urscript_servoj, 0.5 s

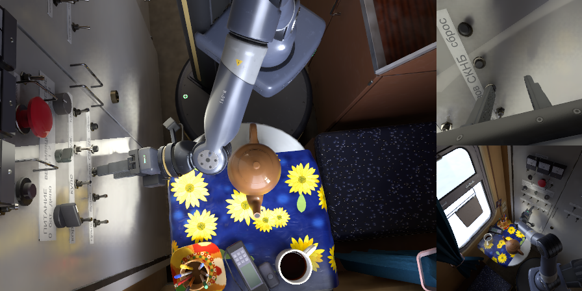R joints 72 27 96 -92 58 30, 40 -540 276, -66 -70 -27, 18 19 -96, 50. Torso joints 380. Camera 307 -480 1079, -16 15 -98, 77 63 -3
servoj([1.2502, 0.4735, 1.6746, -1.6003, 1.0157, 0.5178])
rq_move(139)
set_torso([0.380])

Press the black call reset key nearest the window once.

servoj([1.2637, 0.4802, 1.6685, -1.6133, 1.0051, 0.5214])
